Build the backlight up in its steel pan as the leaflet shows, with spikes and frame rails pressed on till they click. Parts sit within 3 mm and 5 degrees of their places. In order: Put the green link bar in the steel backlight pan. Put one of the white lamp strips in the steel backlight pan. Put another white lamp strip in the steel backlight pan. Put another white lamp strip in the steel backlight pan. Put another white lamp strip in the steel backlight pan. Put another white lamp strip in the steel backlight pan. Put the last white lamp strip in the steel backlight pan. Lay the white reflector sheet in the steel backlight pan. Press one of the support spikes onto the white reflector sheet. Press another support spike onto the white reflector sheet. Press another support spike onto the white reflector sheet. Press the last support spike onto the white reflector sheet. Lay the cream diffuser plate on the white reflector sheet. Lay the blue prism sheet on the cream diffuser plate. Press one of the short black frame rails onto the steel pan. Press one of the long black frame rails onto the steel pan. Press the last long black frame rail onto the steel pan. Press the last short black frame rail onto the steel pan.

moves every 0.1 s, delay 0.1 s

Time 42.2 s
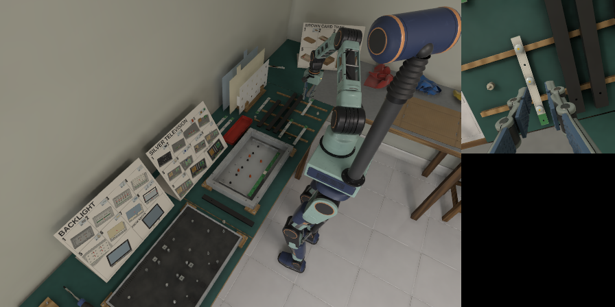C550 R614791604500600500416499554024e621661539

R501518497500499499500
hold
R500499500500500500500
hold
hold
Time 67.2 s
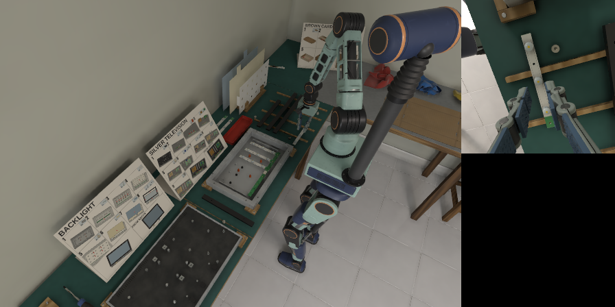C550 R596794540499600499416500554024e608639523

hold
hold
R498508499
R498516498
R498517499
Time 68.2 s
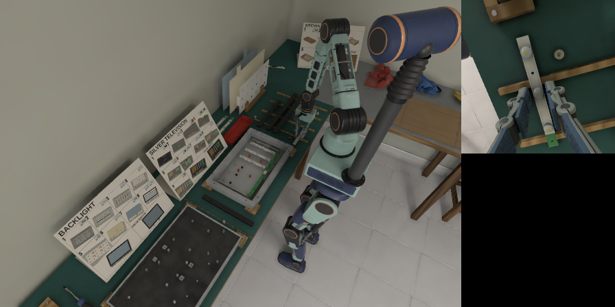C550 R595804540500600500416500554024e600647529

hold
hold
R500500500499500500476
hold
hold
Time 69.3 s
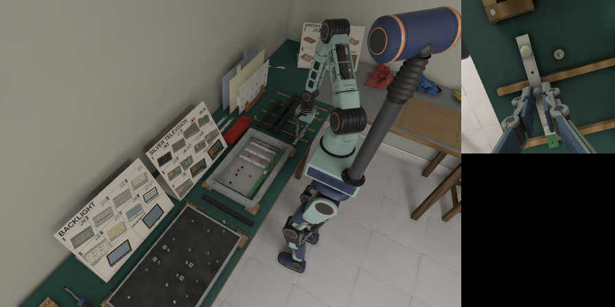C550 R595804540500600499416500554013e601647530

R499469499
R495455496501503500500e516463467
R487451490500508500500e507461459
R469465478499517499500e483472464
R453482467499525498500e461484472
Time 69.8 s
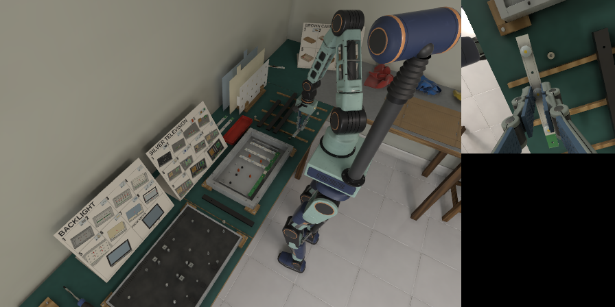C550 R591785537500600501421500562013e605633516

R447495462499529498500e452493476
R446498461498529499500e455498477
R447499460498530500500
R447500459499530501500
R448501459499529501500
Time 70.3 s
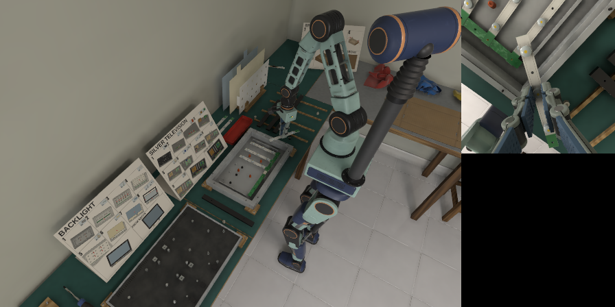C550 R563782516503600498465503594013e582628501

R448500459499529502500
R448500458500530502500
R449500458500530501500
R449502458500530501500
R451506459500529501500
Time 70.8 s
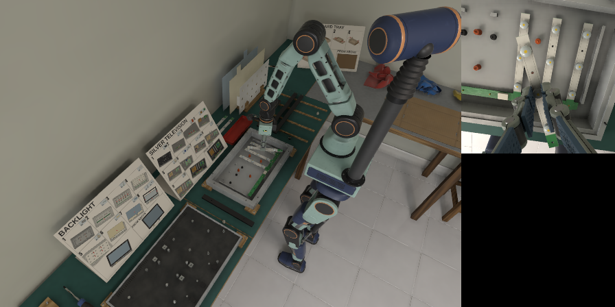C550 R536782493500600497520503598013e563629483

R457518463501525500500
R466529471502520500500
R481534484501512501500
R494531496500504501500
R500522501
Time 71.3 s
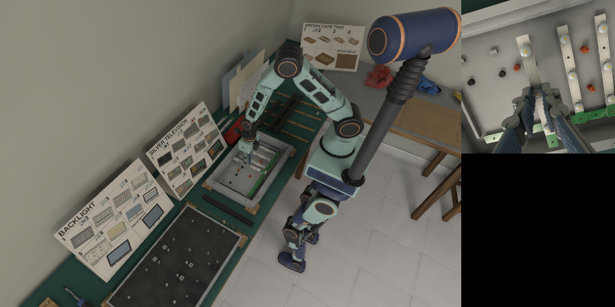C550 R519795478500600499553500585013e546641466

R500511501
hold
hold
hold
R501504501
R502508501
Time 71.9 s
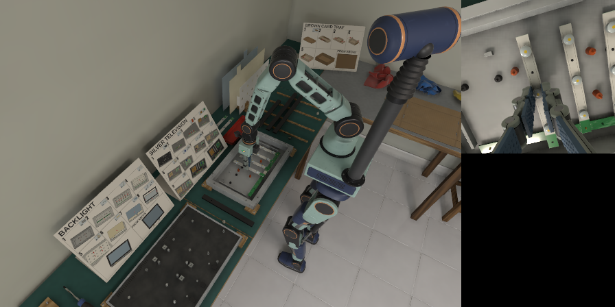C550 R519800478500600499553501585013e542645469

R501508501
R500506500
R500505499
R500505500
hold
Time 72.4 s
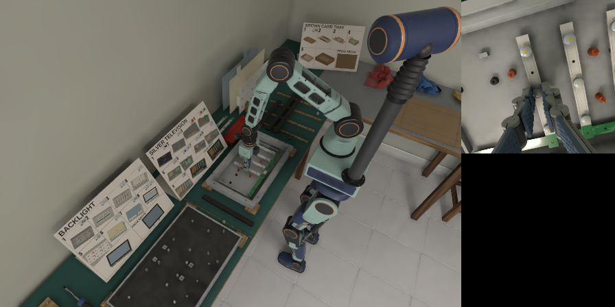C550 R519803478500600499553501585013e540648470

hold
R500501500500500500510
R500501500500500500507
hold
hold
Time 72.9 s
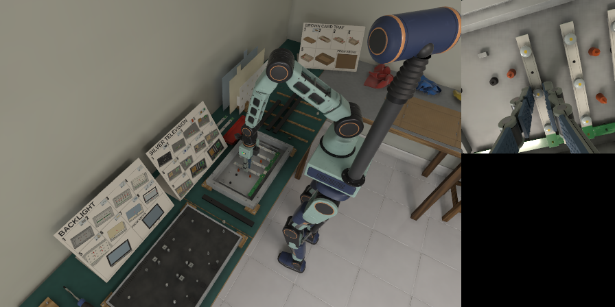C550 R519804478500600499553501585022e540649471

hold
hold
R500486501
R500472502501499500500
R496461510501494499500
R490460523502488499504
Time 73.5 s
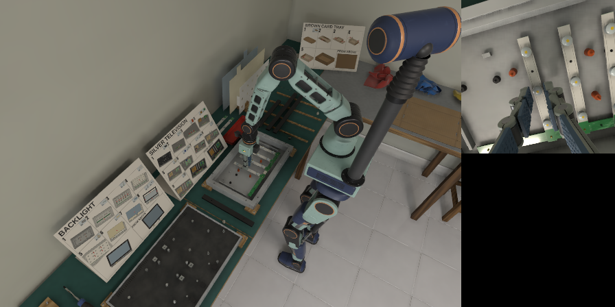C550 R519798479499600499552501585020e543644469

R483471540503479498500
R478486553504472497500
R475495560504469497500e493513526
R476498560503469497500e494515531
R477499560502468498500e496517536
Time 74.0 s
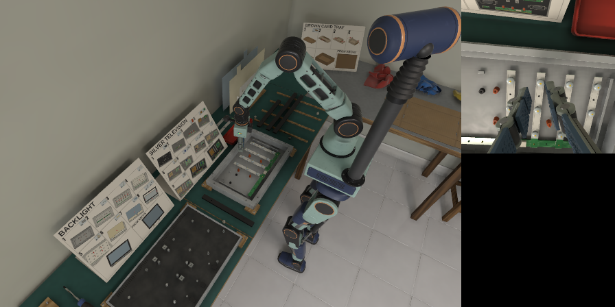C550 R509786500502600505514495599024e548640475

R477500560500467498500e498520540
R478500559499467499500
R478500559499467500500
R479502560498467500500
R479505559497466500500
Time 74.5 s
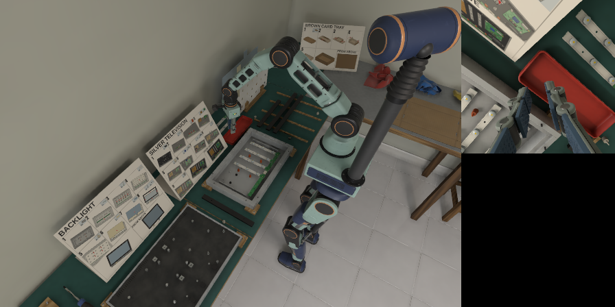C550 R496785533502600506454496588024e547652497

R481513554496467501500
R483521548496470501500
R490527528498483501500
R496528509
R499517499501499502500
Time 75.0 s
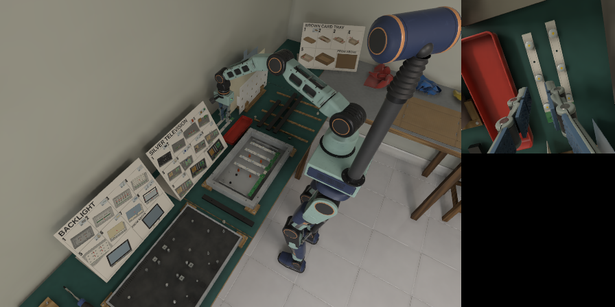C550 R487794559501600499415501553024e549677518

R499506499
hold
hold
hold
hold
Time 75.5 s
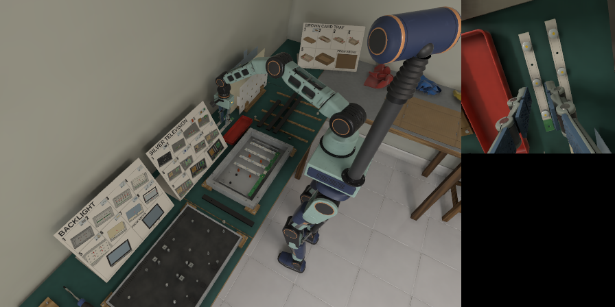C550 R487798559499600500415500552024e548679518

R499505498
R499510497
R499513498
R499513498
R500512499500501500500
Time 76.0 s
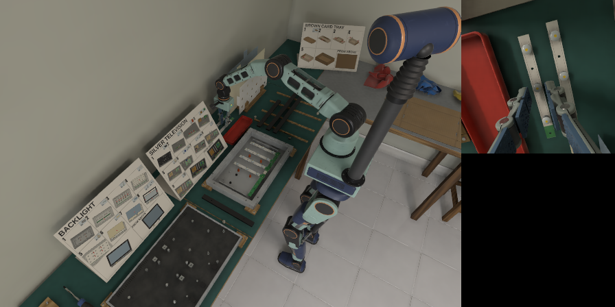C550 R487802558499600500415500553024e547681518

R500508500
R500507500
R500506500
R500504500
hold
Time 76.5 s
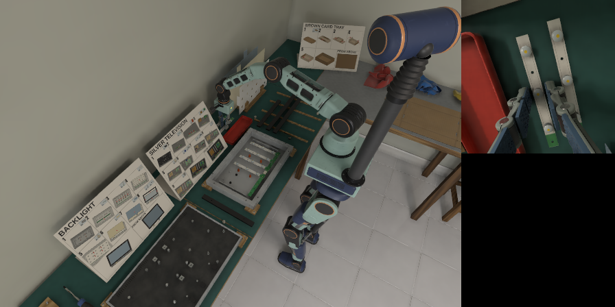C550 R487807558499600500415500553024e547685519

hold
R500500500500500500476
hold
hold
hold
hold
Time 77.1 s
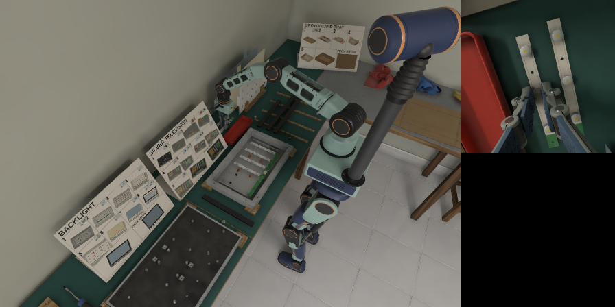C550 R487807558499600500415500553013e547685519

hold
hold
hold
R499486499
R499471497499500499500
R504455495499499498500
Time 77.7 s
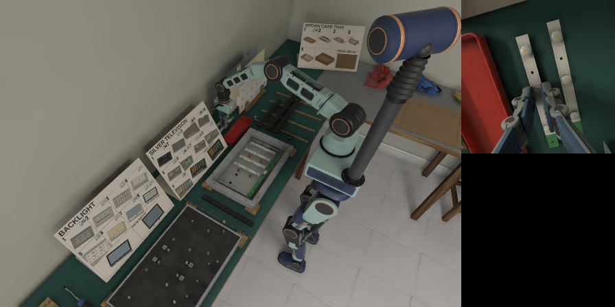C550 R486803558499600500415499553013e547683518

R513450490499498495500
R528458481498498492500
R540474469496499488500
R533493455496504488500
R517506444497511491500
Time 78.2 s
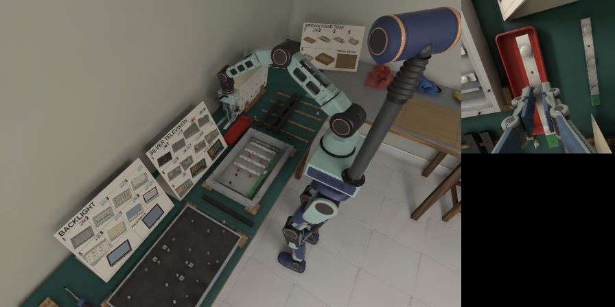C550 R499783547512599497415512552013e551663513

R503514439499519496500
R495516438501525501500
R495513437504529505500e490480464
R497508439506532506500
R500503443507533504500
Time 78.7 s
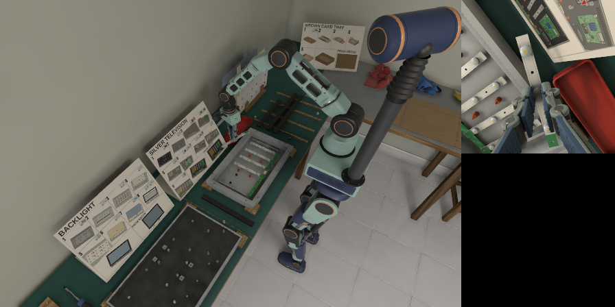C550 R500790513509599494445510583013e546654498

R503501446507534502500
R506499448506535501500
R509497449505535501500
R513496450502536501500
R515497452501535501500
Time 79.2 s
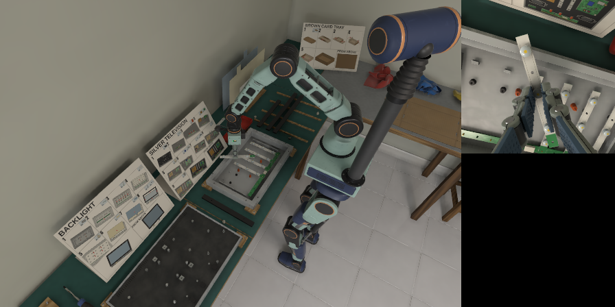C550 R504789484504600501507499600013e543644471

R517504455500533502500
R517512459499530502500
R511521476499519502500
R503526492
R500521499
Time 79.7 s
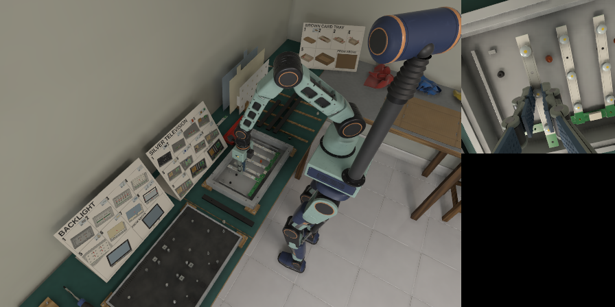C550 R511795465501600500553499585013e543643455

R500510500
R500503500
hold
hold
hold
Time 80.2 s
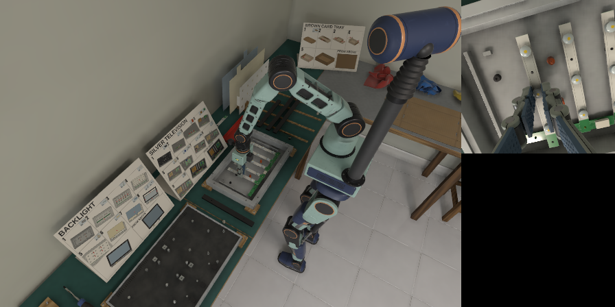C550 R511800466500600500553500585013e540647457

R500503500
R500507501
R500508501
R500506500
R500505499
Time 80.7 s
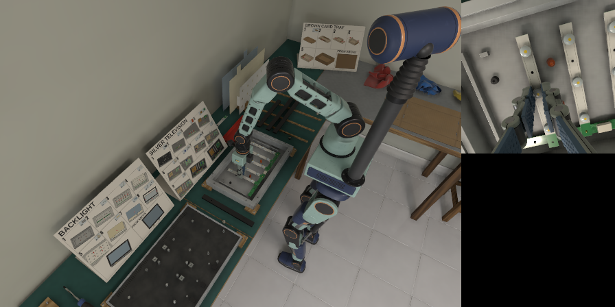C550 R511802466501600500553500585013e539649458

R500505500
R500503500
hold
hold
R500501500500500500510
R500501500500500500507
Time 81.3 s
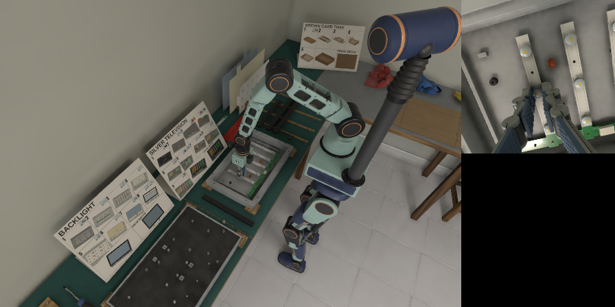C550 R511804466500600500553500585013e538650458

hold
R500501500
hold
hold
R500485500
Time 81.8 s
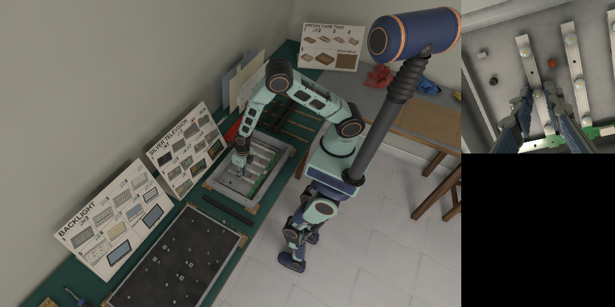C550 R511804466500600500553500585020e538650458

R499470502500500500504
R497458512500496499500
R493457526499490498500
R488466543499483498500e514486522
R485479557499478497500
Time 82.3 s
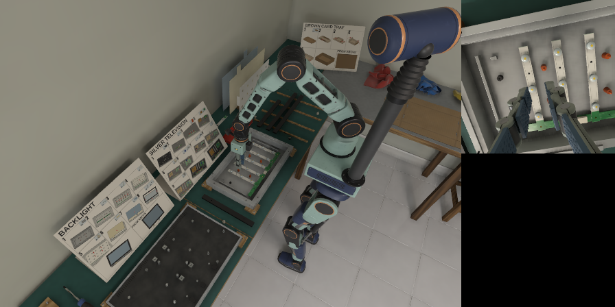C550 R509786473501600499544500590024e547639459

R483487563499476497500
R482492565499475497500
R483494565499475498500
R484495564499475499500
R484496565499473499500
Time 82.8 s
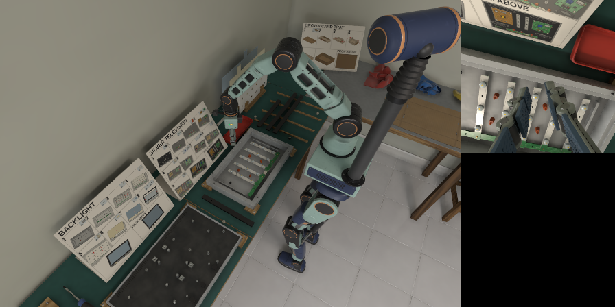C550 R499780507507600498500502600024e546643479

R483497564498472499500
R482499563498472500500
R481502564499471501500
R477507561501469501500
R472514557504467501500
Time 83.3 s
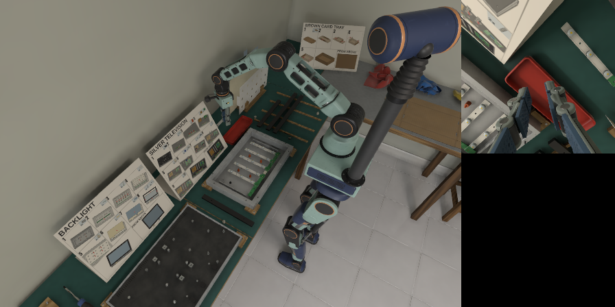C550 R489780542509600499448505585024e545659502

R468525548506468500500
R469534537507473499500
R479537521505484500500
R492533509503494501500
R499518502
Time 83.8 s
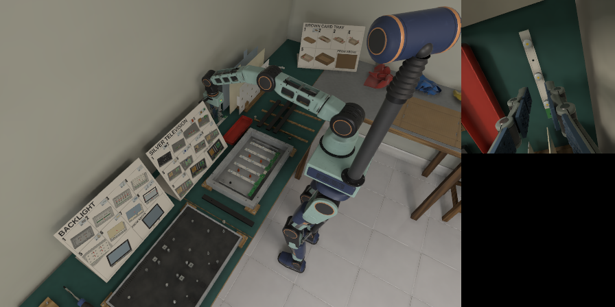C550 R476795562508599509416502555024e539690511

R499506500
hold
hold
hold
hold
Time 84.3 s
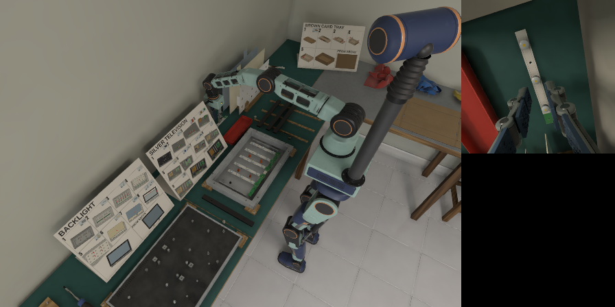C550 R476798563507599511416500555024e539693511

R500509499500499500500
R500517499500498500500
R501519499500498500500
R501514500
R500509501
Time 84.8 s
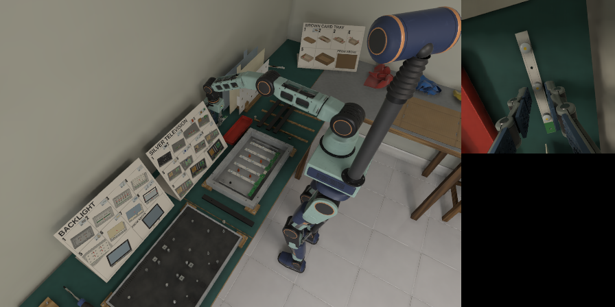C550 R477804562507599511415500553024e538697511

R500507501
R500505501
hold
hold
R500501500500500500476
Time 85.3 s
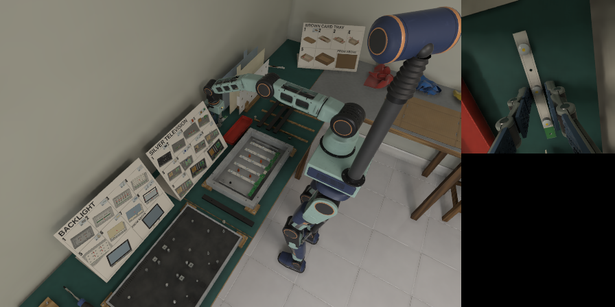C550 R477807563507599511415500553024e538700511

hold
hold
hold
hold
hold
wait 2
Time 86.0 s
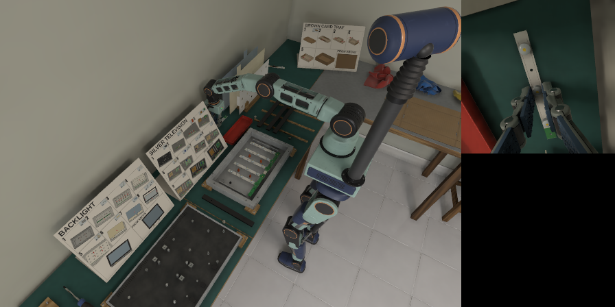C550 R477807563507599511415500553015e538700511

hold
hold
R499492501
R498483501
R497474502
R496470502
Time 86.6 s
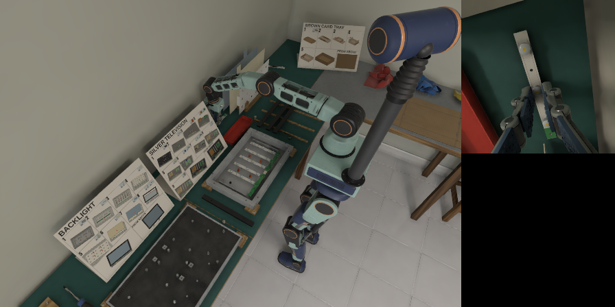C550 R476802563507599511415500553015e539698511

R496469503500502500500
R495469503500504502500
R494470503501509505500
R493472503501513507500
R493473503501515508500
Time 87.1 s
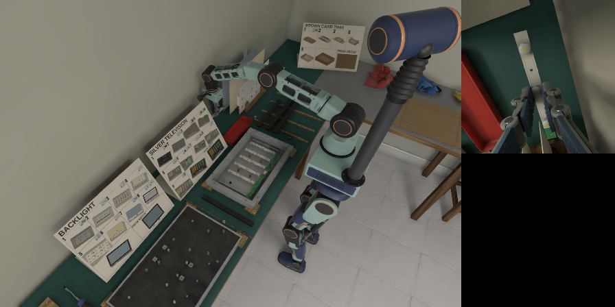C550 R473785564503599512421495561015e540687511

R492473503501516509500
R495471502499513509500
R498469500496511509500
R503468498494510509500
R507467496492509510500
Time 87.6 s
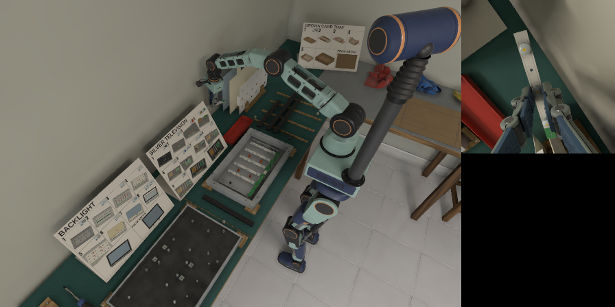C550 R470770565489599510440485579015e545671511

R510465496489505510500
R512464497486502509500
R515466494483500508500
R516468489482499507500e526490515
R517473480484497504500
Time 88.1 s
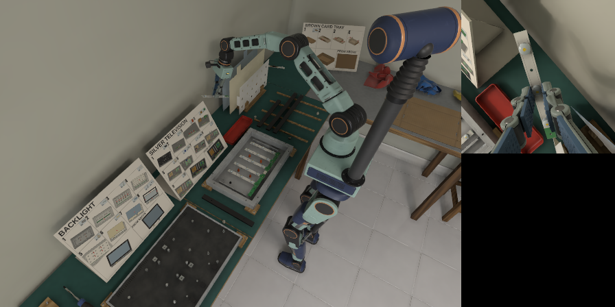C550 R477751563473596489448495585015e560657517

R516482470486495500500
R512494465489496496500
R508504463493497493500
R504511461496499491500
R502516462499501490500
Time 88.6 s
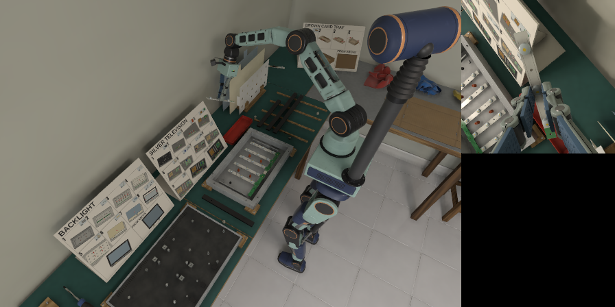C550 R484745546478592469444514582015e565652518

R500520464502503490500
R499521466503504490500
R500521465504505490500
R501521466505506490500
R501519467505507491500
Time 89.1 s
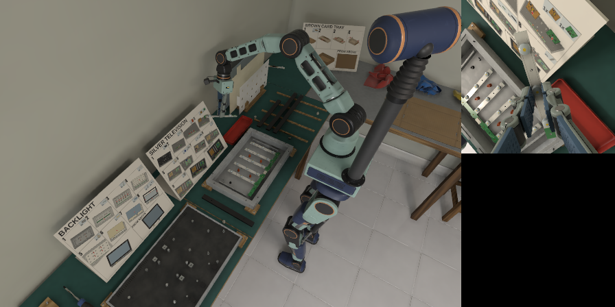C550 R484757526493596474454520586014e558649508

R501519467505508492500
R503518466506510492500
R504518464506511493500
R505518461506512493500
R507518458506514493500
